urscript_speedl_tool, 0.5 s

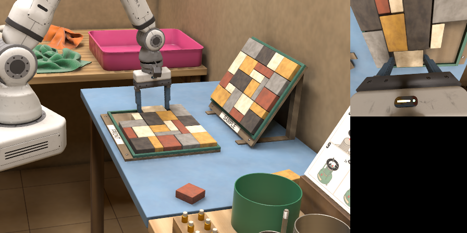R -39 626 1653, 7 100 3, -95 7 -31, 80. Camera 661, 2 37 93, 100 -5 0

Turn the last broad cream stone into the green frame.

speedl(in_tool([0.001, -0.024, 0.000, 0.02, 0.00, 0.00]), a=5)
rq_move(69)
